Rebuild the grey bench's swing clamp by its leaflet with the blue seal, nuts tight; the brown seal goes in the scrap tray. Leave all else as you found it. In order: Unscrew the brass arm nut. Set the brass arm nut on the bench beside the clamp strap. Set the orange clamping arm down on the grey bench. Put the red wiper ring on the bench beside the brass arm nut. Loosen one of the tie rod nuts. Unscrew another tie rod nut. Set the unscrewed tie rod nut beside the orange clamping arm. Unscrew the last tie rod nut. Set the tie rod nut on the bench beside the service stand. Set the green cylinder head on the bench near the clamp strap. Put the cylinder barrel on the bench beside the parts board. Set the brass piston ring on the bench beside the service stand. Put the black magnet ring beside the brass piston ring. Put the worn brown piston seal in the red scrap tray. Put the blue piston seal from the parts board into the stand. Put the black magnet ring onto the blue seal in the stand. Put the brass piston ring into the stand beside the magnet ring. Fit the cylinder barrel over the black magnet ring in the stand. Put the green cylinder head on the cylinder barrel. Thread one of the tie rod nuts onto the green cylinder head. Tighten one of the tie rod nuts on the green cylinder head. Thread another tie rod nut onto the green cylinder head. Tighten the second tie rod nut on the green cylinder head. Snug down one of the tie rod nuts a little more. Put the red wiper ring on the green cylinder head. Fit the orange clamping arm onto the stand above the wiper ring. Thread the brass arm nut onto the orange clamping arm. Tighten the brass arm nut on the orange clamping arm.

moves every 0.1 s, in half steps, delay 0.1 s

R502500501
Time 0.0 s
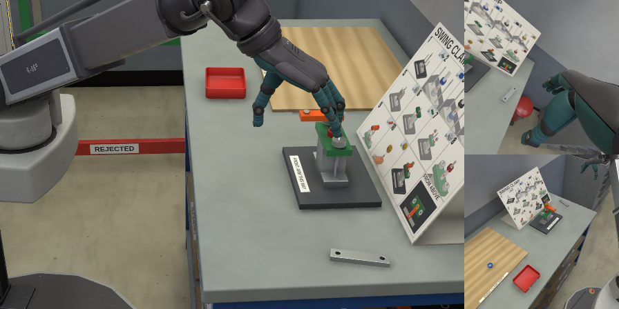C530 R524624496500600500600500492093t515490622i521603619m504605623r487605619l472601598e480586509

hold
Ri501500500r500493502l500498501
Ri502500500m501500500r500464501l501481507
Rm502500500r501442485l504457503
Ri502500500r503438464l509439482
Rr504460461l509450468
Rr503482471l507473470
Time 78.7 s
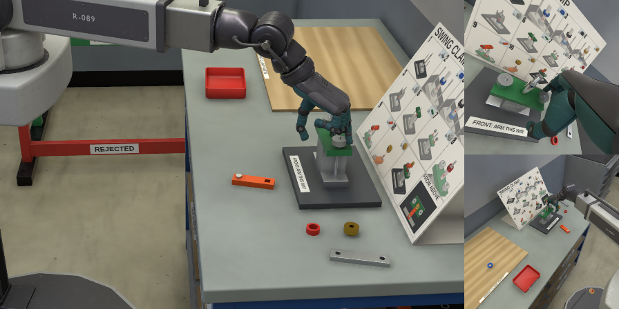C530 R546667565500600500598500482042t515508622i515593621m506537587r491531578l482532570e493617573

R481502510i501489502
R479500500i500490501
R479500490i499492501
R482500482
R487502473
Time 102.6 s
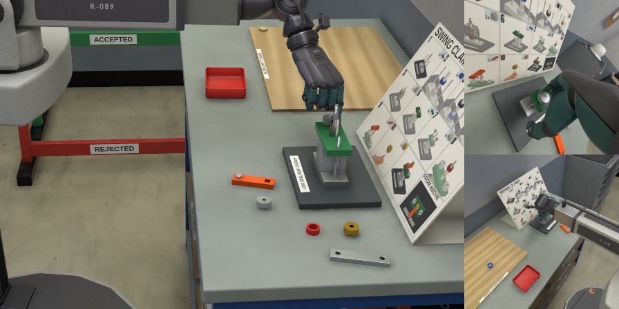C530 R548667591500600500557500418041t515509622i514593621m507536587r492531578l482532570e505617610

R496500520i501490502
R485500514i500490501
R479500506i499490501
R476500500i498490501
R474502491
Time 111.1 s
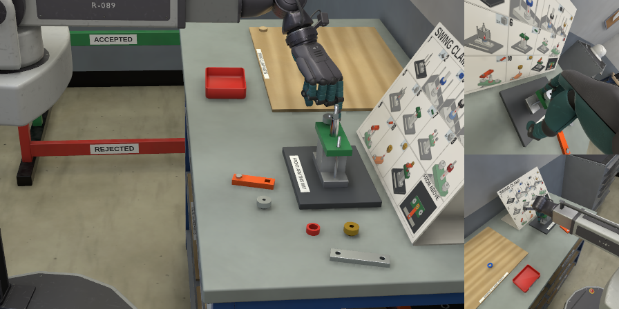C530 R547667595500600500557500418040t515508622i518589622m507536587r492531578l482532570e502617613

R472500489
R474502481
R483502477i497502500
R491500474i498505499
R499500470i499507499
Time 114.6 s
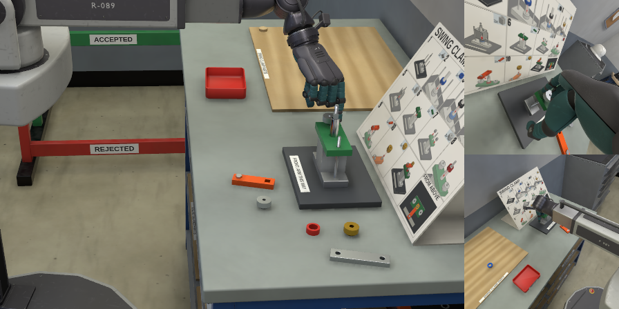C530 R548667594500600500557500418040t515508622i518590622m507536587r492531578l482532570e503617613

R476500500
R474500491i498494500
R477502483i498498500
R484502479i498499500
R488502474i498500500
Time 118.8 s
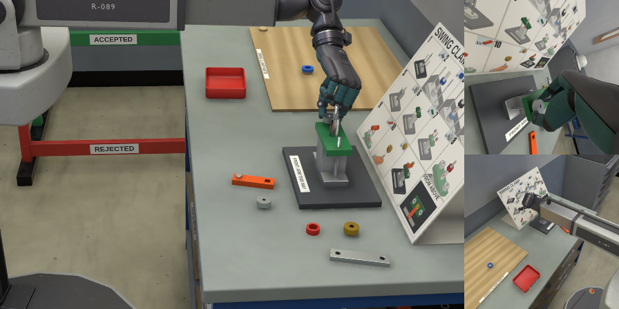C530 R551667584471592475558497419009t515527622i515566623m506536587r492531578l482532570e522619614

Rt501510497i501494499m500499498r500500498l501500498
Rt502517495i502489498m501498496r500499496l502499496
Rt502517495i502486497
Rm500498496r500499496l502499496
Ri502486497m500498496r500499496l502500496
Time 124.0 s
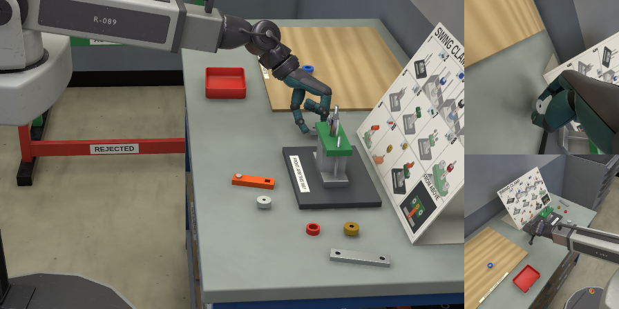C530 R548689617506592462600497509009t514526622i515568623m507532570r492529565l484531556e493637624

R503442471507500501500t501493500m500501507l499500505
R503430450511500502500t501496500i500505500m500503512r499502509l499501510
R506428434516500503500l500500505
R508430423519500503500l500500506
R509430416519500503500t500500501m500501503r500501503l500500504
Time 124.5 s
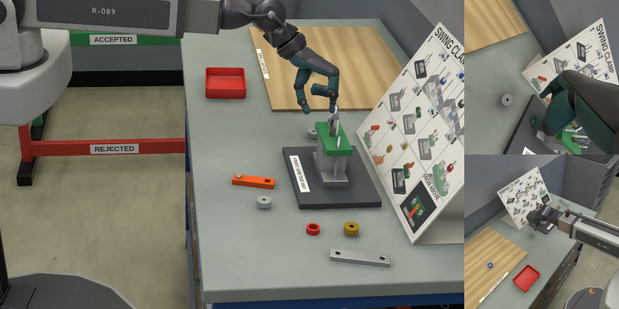C530 R549672606505596472600498509020t515520621i515575623m507535582r492530574l482531565e494624614

R506430416520502504500m499501503r500501503l500501502
R507430419520502504500l500501502
R508432420519500503500m500501503l500501502
R508436423517500502500l500501503
R507444427516502503500
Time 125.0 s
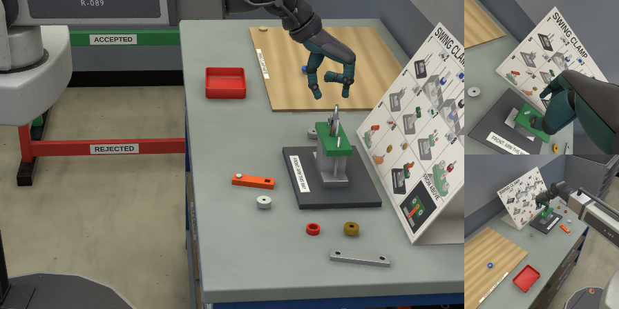C530 R551651582502600492600499509020t515520622i515575623m507536586r492532578l482532569e498603583

R504468443513502503500m500500501
R505494460509500502500
R504514477504500501500
R502524491
R501518498
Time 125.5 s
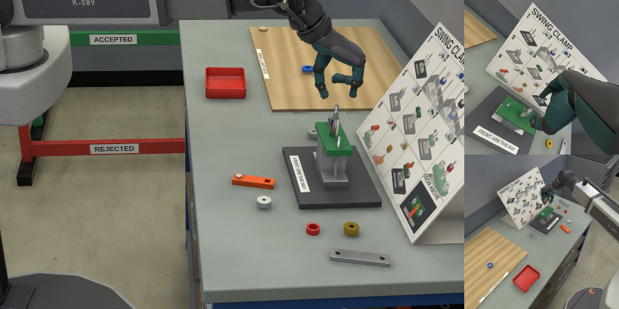C530 R552649573500600500600500508020t515520622i515575623m507536587r492532578l482532570e500601573

R501506498500500500500
hold
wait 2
Rt500496500i500504500m499502503
Rt500488502i502514500m498513520
Rt500477501i506522498m498533533
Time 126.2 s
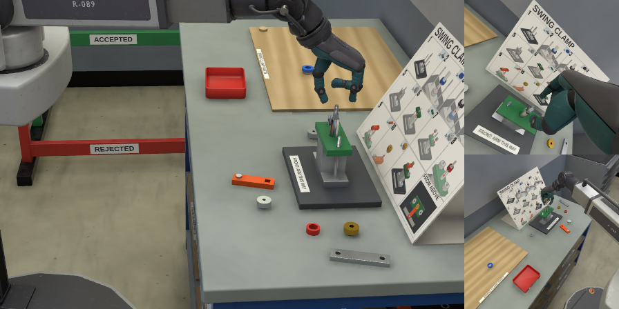C530 R552650572500600500600500508021t515520622i515576623m506536587r492532578l482532570e500603573

Rt500474499i505523496m498552531
Ri506516496m501551518
Rt500490498m502536504
Rm502521500
hold
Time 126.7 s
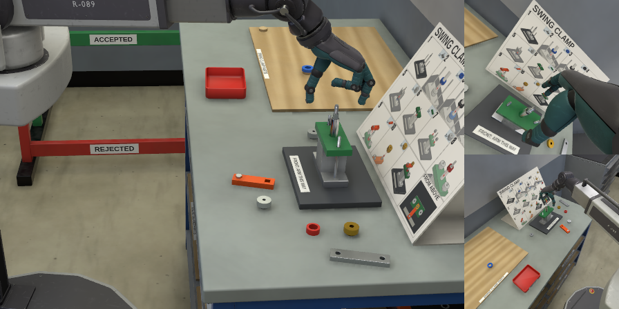C530 R552650572500600500600500508093t515491622i523603619m506598623r492532578l482532570e500603573

R500502500t500502500i501498500m501497500
R502510501t500506500i500495502m500490500
R502518501t500509500i500492502m500488500
R503526500t500511500i500491503m500496500
R501532498t500505500i500493502m500496500
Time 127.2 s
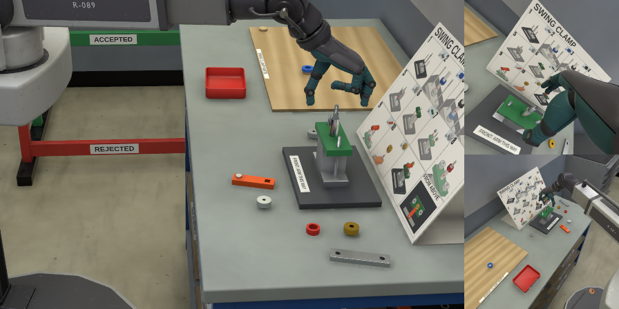C530 R552653573500600500600500508083t515498622i523597621m506593623r492532578l482532570e500606573

R500532500t500505500i500494501m500497500
R500532500t500504500i500494501m500497500
R500534500t501522499i499486501m500489499r500499497l501500498
R501534498t500501500i501500500m500499500r500499500l500500501
R501540498t500497500i500503500
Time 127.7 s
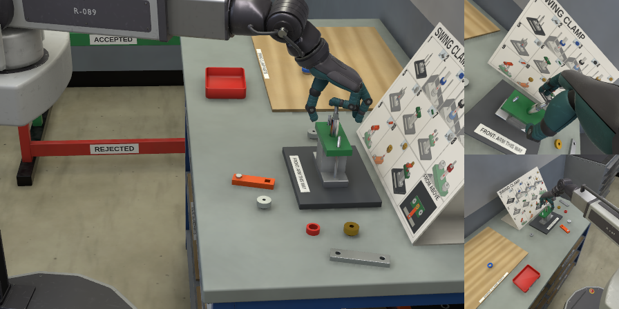C530 R552661573500600500600500508065t515508622i523587623m506589623r492532578l482532570e500612573

R501544498m500505500r500500501
R503536500t500496500
R502522501
R500510500
hold
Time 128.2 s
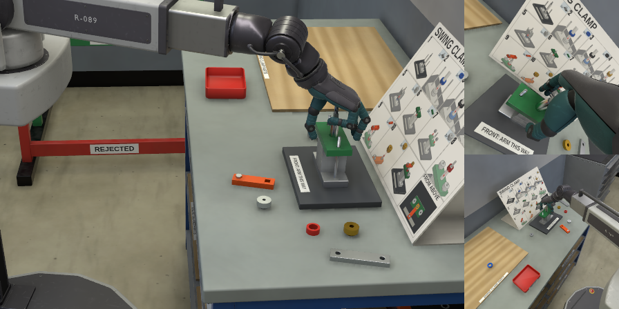C530 R552671573500600500600500508070t515505622i523590623m506590623r492531578l482532570e500620573

hold
Rt500502500m500498500
Rt500505500i500496500m500495500
Rt500505500m500495500
Ri500495500m500495500
Rt500502500i500494500m500495500
Ri500494500m500495500
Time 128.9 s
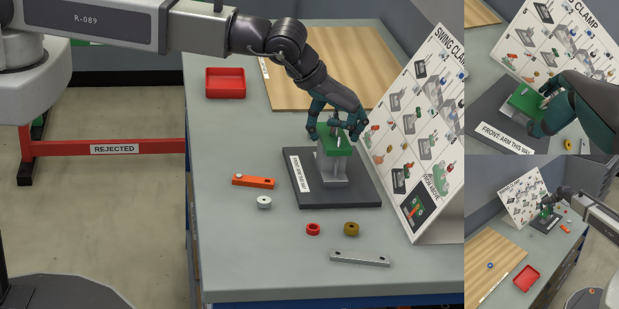C530 R552671573500600500600500508061t515510622i523586623m506585623r492531578l482532571e500620573

Rt500502500i500494500m500495500
Rt500503500i500494500m500495500
R501502498t500504500i500495500m500495500
Rt500504500i500495500m500495500
Rt500504500i501500500m500495500
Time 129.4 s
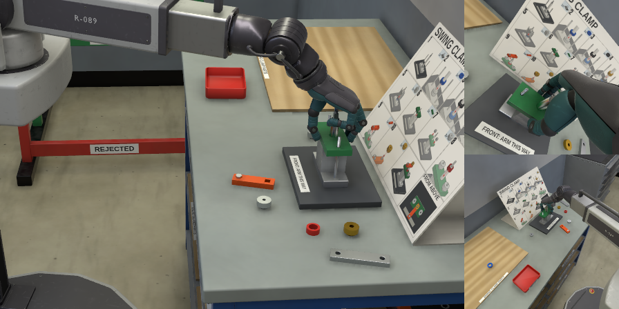C530 R552671573500600500600500508049t515513622i523577623m506577623r492531578l482532571e500620573

Rt500504499i500498500m500498500
Rt500513497i499494499m500494498r500499496l501500497
Rt501521495i499489499m500490497l502499496
Rt501522495i499488499m500489497r500499496
Rt502523495i499487499m500487497r500499496l502500496
Ri499487498r500499496l502499496
Rr500499496
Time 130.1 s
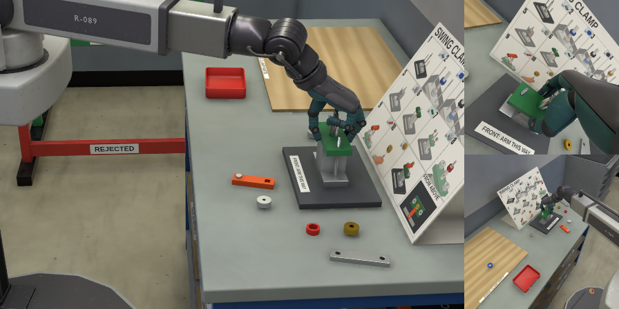C530 R552671573500600500600500508045t515516622i524575623m507575623r492530574l483531565e500620573

Rr500499496l501499496
hold
R500498500t502524494r500499496l500500497
R500490500r500499496l500500498
R501482498
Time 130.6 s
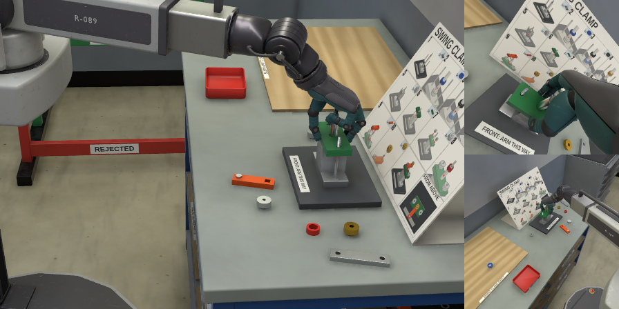C530 R552671573500600500600500508045t515515622i524575623m507575623r492528569l484530560e500620573

R501470498r500500496l500501498
R501460498
R501444498
R501434498r500500497
R500428500
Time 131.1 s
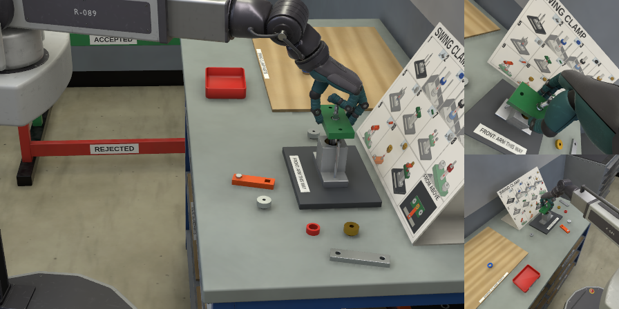C530 R552660573500600500600500508045t515515622i524575623m507575623r492528565l483531557e500612573

R500428500
R501426498
R500428494
R487444484
R475470474
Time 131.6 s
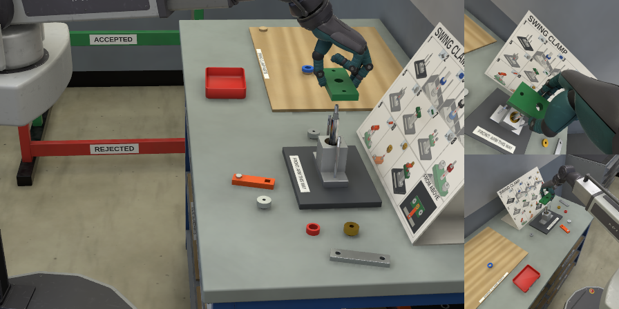C530 R551640572500600500600500508045t516515622i524575623m507575623r492528564l483531557e500595573

R460508460
R451540450
R446558443
R443564441
R446564437
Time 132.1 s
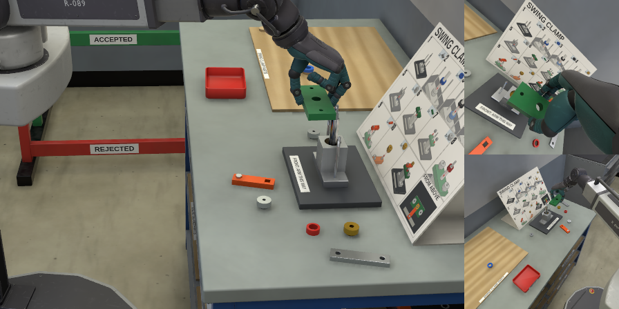C530 R537649558500600500600499508045t515515622i524575623m507575623r492528564l483531557e486602561

R450566436
R452566433
R456566428
R460566426
R464566425
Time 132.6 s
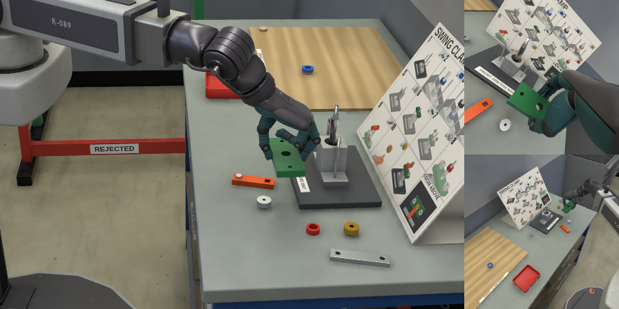C530 R524668538501600500600499508045t516515622i524575623m507575623r492528564l483531557e475618545

R467564424
R470564427
R476566439
R481566457t503524494m499488496r499501498
R491550477
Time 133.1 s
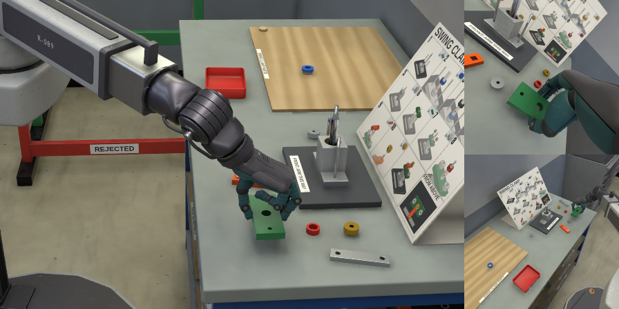C530 R516687521500600501600500508045t516515622i524575623m507575623r492528564l483531557e470633530

R498532490499500502500
R500520500
R502516501
R502508501
hold
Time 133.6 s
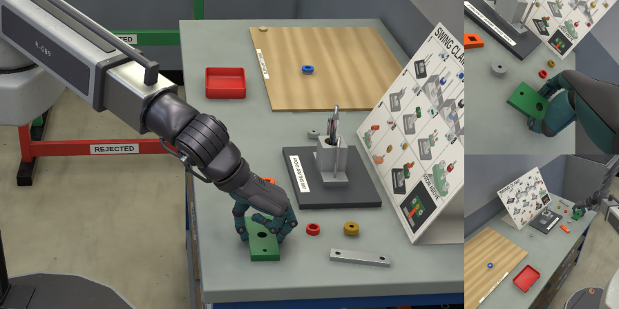C530 R515693520500600500600500508045t517515622i524575623m506575623r492529564l483531556e470638529

hold
R502502501t501518497i499491499m499491498r500500499
Rt500506499i500497499m500497499
Rt500499500i500501500m500501500r499500500l499500500
R503500500r499500500l499500500
R503492500t500499500i500501500m500501500r500500499l501500500
R503482500t500499500m500501500r501500500l501500500
R502470501t500497500i500503500m500503500
R505460504t500494499i500507500m500507500r500500503l500500502
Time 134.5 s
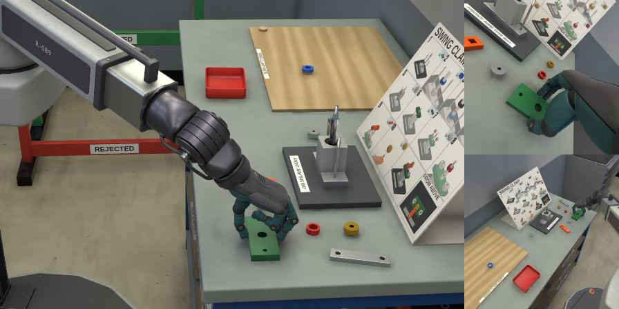C530 R516691520500600500600500508049t516513622i524577623m506577623r492529564l483531556e470636530

R520450517t499492499i500511500m500510500l500500508
R536444531500500503500t499493500i500510500m500510500r499501509l500500510
R550444546t499497500i500507500m500507500r499501506l500501510
R558446555500500503500r500501504
R561448558500500503500r500501503l500502504
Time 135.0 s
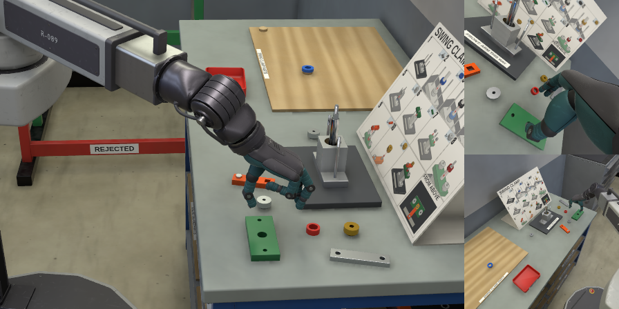C530 R524676528498600500600502508070t515504622i524590623m506589623r492529573l482531566e479622538

R560450559502500504500r500501503l500501502
R556448564502500504500r499501503l500501502
R553448567500500503500r499501502
R548448567500500503500
R544448569500500503500l501500501
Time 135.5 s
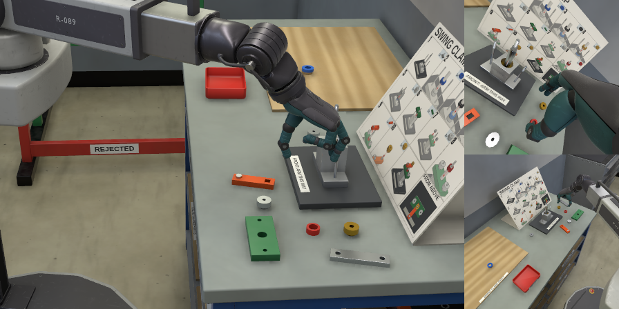C530 R539661546494600500600506508070t515505622i524590623m506590623r491531577l481532569e494609552

R541448572500500503500
R538450575500498503500
R534454571500500503500l500500501
R530462563502500504500
R524484549
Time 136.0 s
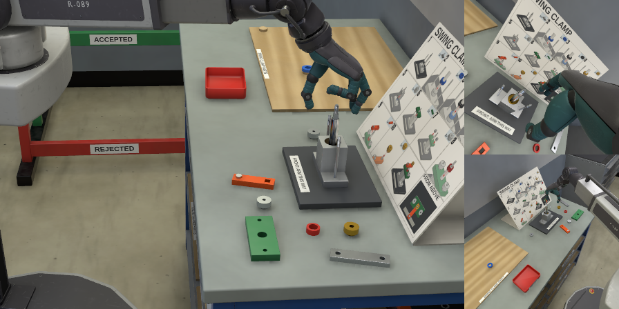C530 R549647566491600499599509508070t515505622i524590623m506590623r491531578l482532570e504597569

R517506536
R510520519500500500500
R505522507
R501514498
R500506497
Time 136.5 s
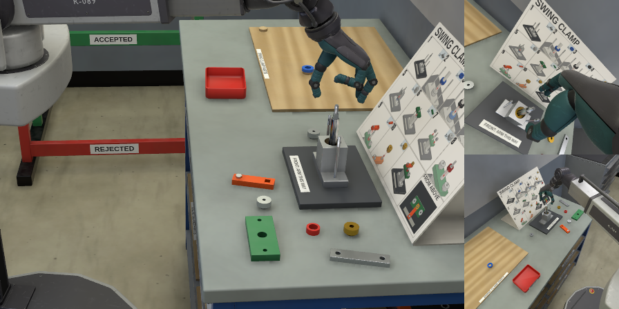C530 R552650573490599499599510508070t515505622i524590623m506590623r491531578l481532570e506600573

hold
hold
R503514500
R503528500
R500546500
